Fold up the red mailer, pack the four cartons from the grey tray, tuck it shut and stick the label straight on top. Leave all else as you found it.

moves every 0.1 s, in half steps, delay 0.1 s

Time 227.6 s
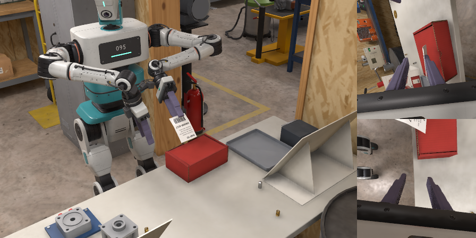C529 R469707586523597512546500411054e383637600 L501702614539553425476585547040e539653701

hold
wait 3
L498498502
R502500498
hold
R500500500
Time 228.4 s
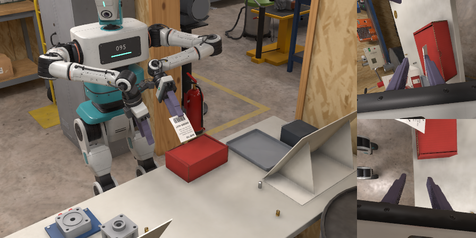C529 R470707585523597512546500411054e383637600 L500701614539553425476585547040e539653701

hold
R506500498500500498460 L500502498500500500460
R538506491502508490460 L508508484496496500500
R572514485506516484460 L517516468492492498500
R586516481506518480467 L521520462492492498500
R588514479506518480500 L519518462492492498500
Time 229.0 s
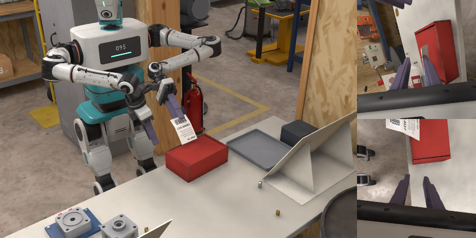C529 R478709584530595513540500408024e387640600 L502703610542551424475586544021e538655699

R588512479506518480500e552526513 L517518464492490498500
R588514479506518478500 L519518464492490498500
R586514477504520478500 L521518464492492498500
R580512479504518480500 L517516466492492498500e484514482
R550506487502510488500 L510508480e490504488
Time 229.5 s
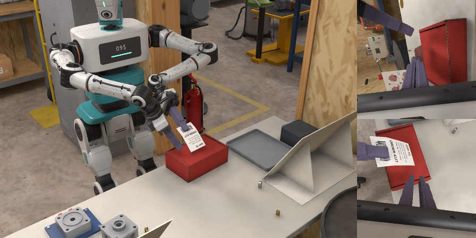C529 R502713578549586512524500403013e402649604 L508708600549544425473590535000e534661693

R518502496500504494500 L502502494
R502498498
hold
R502500500 L500504500
R514504510 L500520502
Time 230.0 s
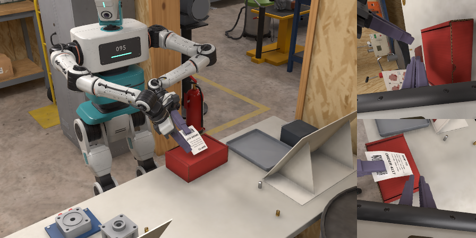C529 R509713576555583511519500402013e406652606 L509709597551542425473591533000e532662692

R526508520 L498536504
R528512522 L496540504
R528512520498502502500 L496536502
R526512518 L498534502
R524514520500500500500 L498532502
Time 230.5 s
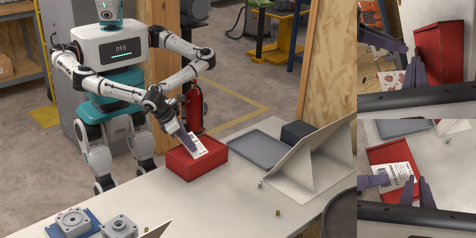C529 R515716581554583510518500402013e411654608 L508718598551542425473591533000e531667691

R524516520 L498528502e494510496
R522514516 L498524502
R512508510 L500512502
hold
R500500500
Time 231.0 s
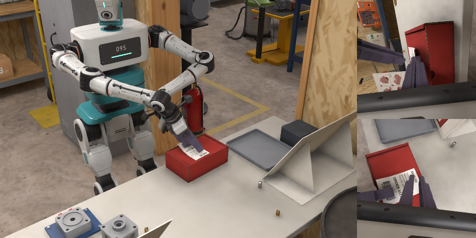C529 R520719586554584510518500402013e416656612 L508725598551542425473591533000e530670691

hold
R502502502
R506512506
R510524508e514508508
R510526506e510510510
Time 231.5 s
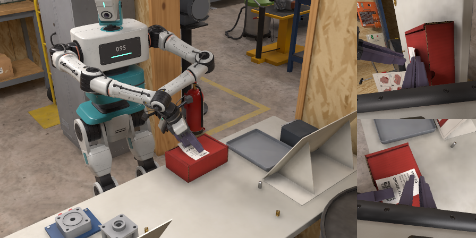C529 R521720586554584510518500402013e417657612 L508725598551542425473591533000e530670691

R506520502e508510506 L500500500
R502518504
R500518502 L500502500500500500513
R500512500 L502496498
L502492498
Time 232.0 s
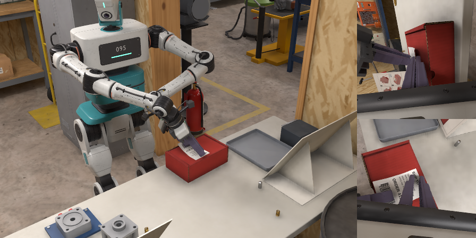C529 R522725587554583510518500402013e419659614 L508724598551542425473591533000e530670691

L502494498
hold
hold
hold
hold
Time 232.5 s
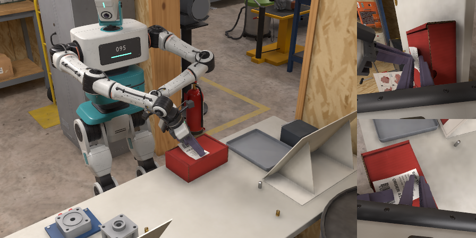C529 R522725587555583510518499402013e419659614 L508723598551542425473591533013e530670691

L500500500
L494498506
L488496516
L484496520
L484494520
L484494520
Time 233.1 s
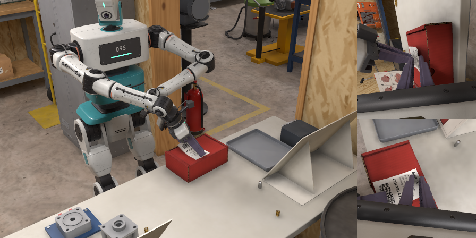C529 R522725587555583510518499402013e419659614 L506722601551542425473591533013e530670691

L484496520
L484496520e496496496
L486496518
L492498510
hold
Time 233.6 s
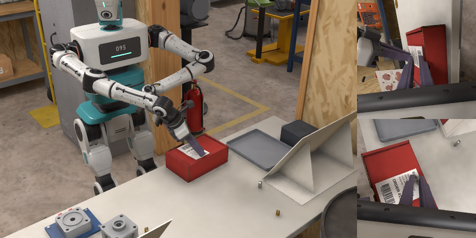C529 R522725587555583510518499402013e419659614 L501720607551542425473591533013e530670691

L500500500
hold
L504500496500498500487
L522502482506492500500
L541504467512486500500
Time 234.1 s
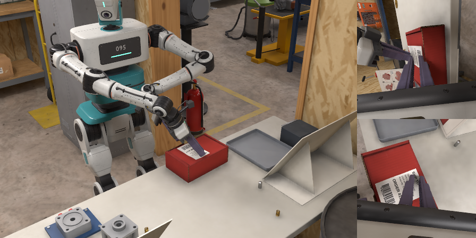C529 R522725587555583509518499402013e419659614 L501720607552542425473591532013e530670691

L547506455510488500500
L545508453
L533514465
L516522480e498502498
L502524496
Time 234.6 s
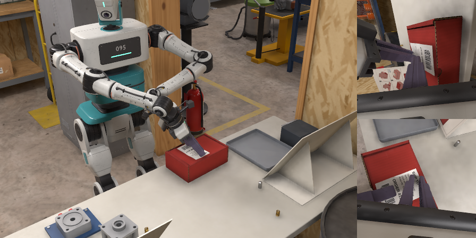C529 R522725587555583509518499402013e419659614 L512722597557547433470588536000e528669689

L496520506
L488514516
L480510524502500502500
L476508528
R500510500 L478508528
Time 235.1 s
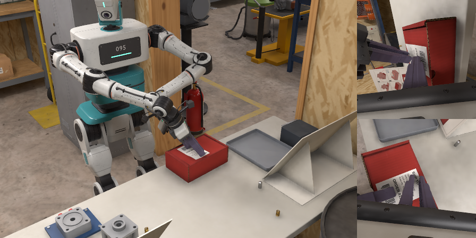C529 R522725587555583510518499402013e419659614 L510725599557546432471589535000e527671689

R496498496 L486508518
R492482494
R492468492
R492466494
R494480496
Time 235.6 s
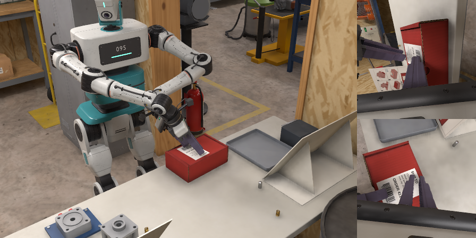C529 R521722586554583510518500402013e417657612 L507726602557546432470589535000e527672689

hold
hold
R482482492500500500517 L498508502
R462462481500500500540 L496508504
R450454475500500500540 L492486508
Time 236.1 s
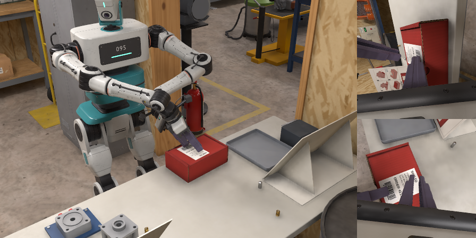C529 R519718585554584510518500402013e414654610 L507726602557546432470589535000e527672689

R446460479502500500527 L486460516502500502540
R440462481e438470473 L480442528500500500540e504468496
R434468479e434470477 L467444541502500500540
R428472477 L457444551502500500540
R426472477 L453446557500498500537
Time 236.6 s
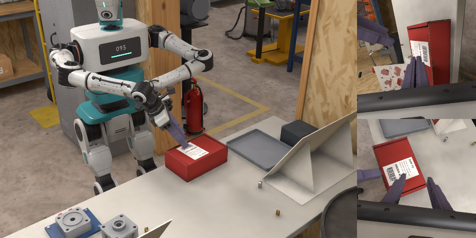C529 R503707579555583509518499402055e397646602 L502715609556547432470588536013e528666688

R426470477 L451444559
R432474479 L453448555
R458486487 L471470534
L492492510
hold
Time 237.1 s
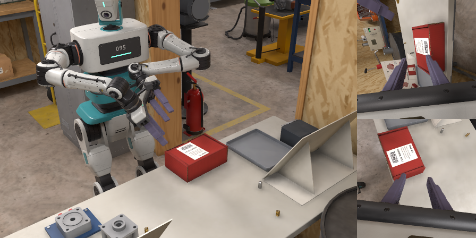C529 R485700573555583510518500402055e381643599 L490702622556547432470588536050e525664685

hold
hold
hold
L500500500
hold
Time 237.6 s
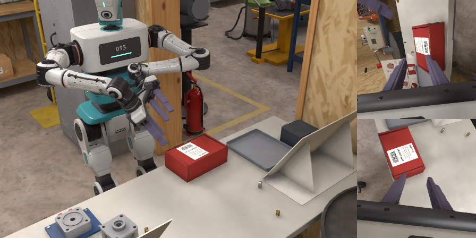C529 R485700573554583510518500402055e381643599 L490702622557547433469588536050e525664684

hold
hold
hold
hold
hold
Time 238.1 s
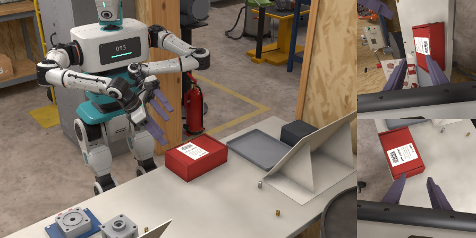C529 R485700573554583510518500402055e381643599 L490702622557547433469588536050e525664684

done
